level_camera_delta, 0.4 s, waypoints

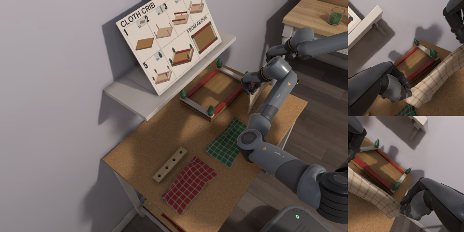R 413 897 1017, 2 100 -2, -77 2 64, 0, tips 17 36 124, 24 50 125, 6 48 125, -14 43 57. L 280 898 862, 1 100 -5, 73 -4 -68, 0, tips 16 -37 124, 24 -53 125, 6 -50 126, -14 -43 56. Base. Camera 1058, -7 77 63, 100 9 0

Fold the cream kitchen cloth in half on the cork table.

R496480504500500500500t501515495i499492497m500493497r500500500 L496480504t502484495i499509497m500509495r500500500 B500500500
